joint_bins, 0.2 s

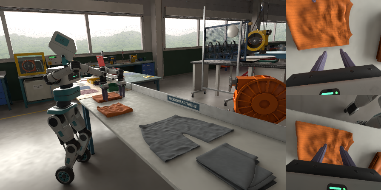R joints 112 9 -120 86 -65 67 22, 468 -17 924, 0 1 -100, -71 71 1, 56. L joints 90 13 -90 52 90 -90 -96, 605 123 924, 0 1 -100, -71 70 1, 56. Torso joints 360. Base. Camera 1196 -1697 1417, -19 95 -25, 98 18 -5

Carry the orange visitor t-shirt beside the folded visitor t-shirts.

129 127 128 132 127 126 132 111 127 133 128 138 127 129 133 111 128 128 128 128
